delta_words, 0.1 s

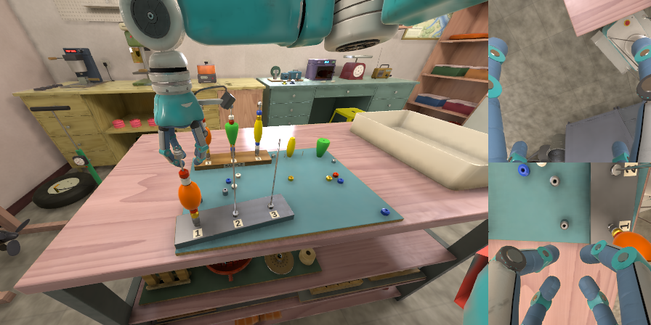R -114 181 285, 1 100 0, -55 0 -84, 30, tips 0 -22 124, 22 0 123, 0 22 123, -22 0 123. L -429 -63 117, 0 100 0, 85 0 53, 126, tips 0 73 123, 73 0 123, 0 -73 123, -73 0 123. Base. Head -32 34. Camera 340, 0 57 82, 100 0 0

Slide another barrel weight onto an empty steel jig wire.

R left 1 down 51 away 6 cw 3 open 1t500500500i500500500m500500500r500500500 L right 0 B500500500 E500500
